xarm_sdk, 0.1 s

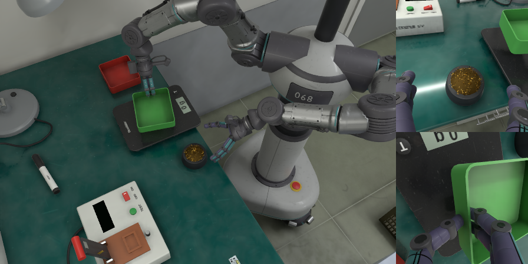R 196 -419 88, 28 20 -94, 82 45 34, 0, tips 0 -3 94, 8 5 97, -8 5 97. L 302 -214 87, 38 -75 -55, -89 -45 0, 83, tips 0 50 96, 8 -49 97, -8 -49 97. Camera 763 -118 844, -53 -15 -84, -28 96 1
right.set_servo_cartesian([195.6, -418.6, 88.1, 159.9, -2.0, 119.6])
right.set_gripper_position(0)
right.move_thumb(0.0, -3.2, 94.4)
right.move_index(7.6, 5.0, 96.8)
right.move_middle(-7.6, 4.8, 96.9)
left.set_servo_cartesian([302.3, -213.8, 87.3, -179.8, -56.9, -63.4])
left.set_gripper_position(850)
left.move_thumb(0.0, 50.0, 96.0)
left.move_index(7.6, -49.3, 96.7)
left.move_middle(-7.6, -49.3, 96.7)

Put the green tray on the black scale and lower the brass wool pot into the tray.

right.set_servo_cartesian([180.8, -429.2, 87.6, 160.0, -2.0, 118.8])
right.set_gripper_position(5)
right.move_thumb(0.0, 17.0, 79.7)
right.move_index(7.6, -17.0, 82.9)
right.move_middle(-7.6, -17.1, 83.0)
left.set_servo_cartesian([309.3, -239.1, 81.9, -179.8, -57.3, -63.9])
